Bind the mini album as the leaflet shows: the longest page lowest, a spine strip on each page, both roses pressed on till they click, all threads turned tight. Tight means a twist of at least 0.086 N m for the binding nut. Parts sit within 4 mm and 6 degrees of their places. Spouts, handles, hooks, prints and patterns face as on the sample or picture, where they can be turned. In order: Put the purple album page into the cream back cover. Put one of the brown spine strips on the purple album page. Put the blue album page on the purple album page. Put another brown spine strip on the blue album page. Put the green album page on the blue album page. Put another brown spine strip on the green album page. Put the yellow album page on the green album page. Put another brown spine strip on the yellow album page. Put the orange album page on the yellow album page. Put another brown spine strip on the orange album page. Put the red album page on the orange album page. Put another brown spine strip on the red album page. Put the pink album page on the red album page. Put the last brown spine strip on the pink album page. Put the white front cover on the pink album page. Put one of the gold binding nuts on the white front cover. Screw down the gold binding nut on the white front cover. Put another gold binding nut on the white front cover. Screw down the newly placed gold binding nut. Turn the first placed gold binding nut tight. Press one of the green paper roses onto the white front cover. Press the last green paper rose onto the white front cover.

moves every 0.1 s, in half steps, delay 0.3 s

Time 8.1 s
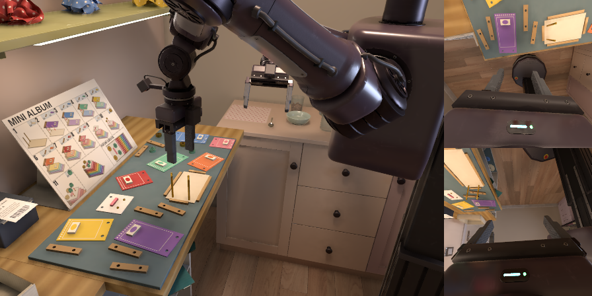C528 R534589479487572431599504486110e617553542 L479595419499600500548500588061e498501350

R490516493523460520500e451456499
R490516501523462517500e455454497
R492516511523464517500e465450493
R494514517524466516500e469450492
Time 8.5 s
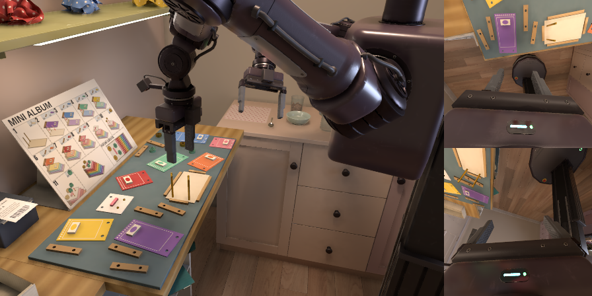C528 R530593476495581442594523524110e603544543 L479595419499600500548500588061e498501349

R494512523524468513500e470450490
R497512528525470511500e475446486
R497510534524472510500e479450484
R497506537523474508500e484450484
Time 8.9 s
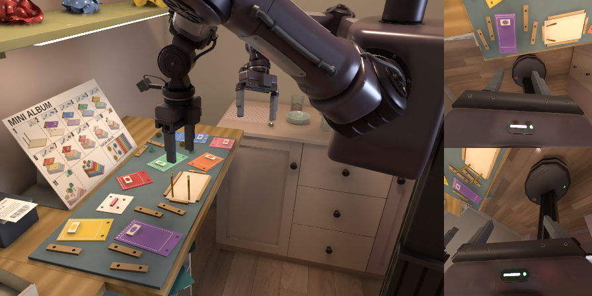C528 R529596479499589454583527549110e598535542 L479595419499600500548500588061e498501349

R497504540523476506500e487448484
R497500542523480506500e489454483
R499498544521482504500e492460483
R500496542520482503500e492462483
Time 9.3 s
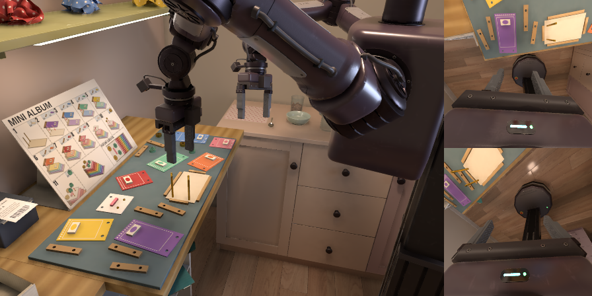C528 R527598487500596471568521570110e595524539 L479595419499600500548500588061e498501349

R501494541517484503500e496464484
R503492537516488501500e497468486
R503492534516490501500e497474486
R501492530513492501500e497476486
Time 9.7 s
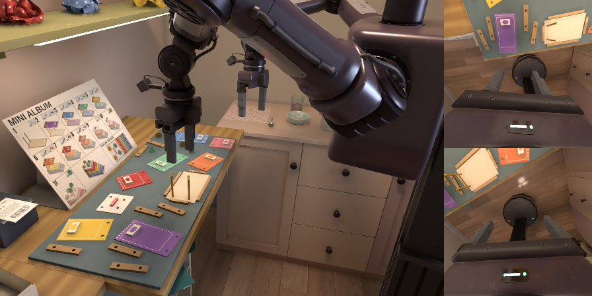C528 R527598497501599486557511582110e594514535 L479595419499600500548500588061e498501349

R503494525510494501500e497482489
R503494520508494500500e497486492
R504496513506496500500e496490493
R503496506503498500500
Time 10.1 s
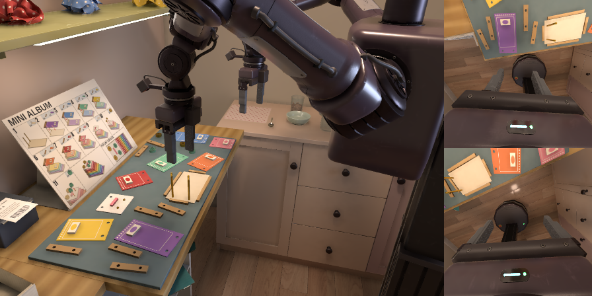C528 R527596504500600496551503586110e594508533 L479595419499600500548500588061e498501349

hold
hold
hold
hold
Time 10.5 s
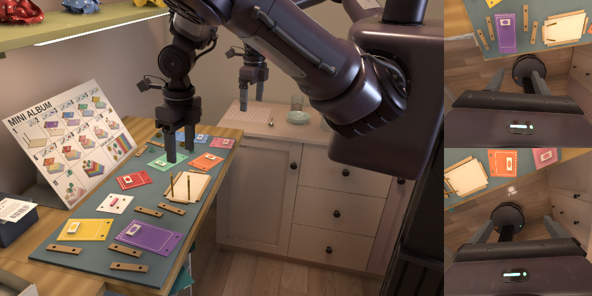C528 R527596507500600500548500588110e595506531 L479595419499600500548500588061e498501349

hold
R504498499
hold
R503498497
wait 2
B501499501
B507495506
B516490514
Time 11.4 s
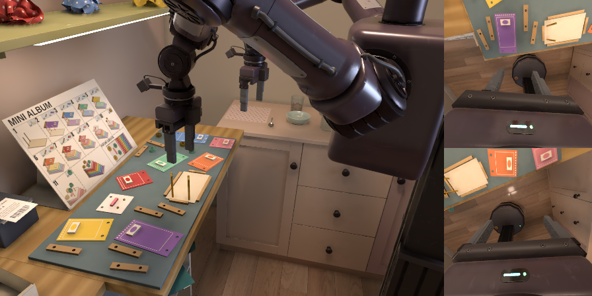C528 R527596507500600500548500588110e595506531 L479595419499600500548500588061e498501349

B526484522
B534480528
B539476533
B543474536
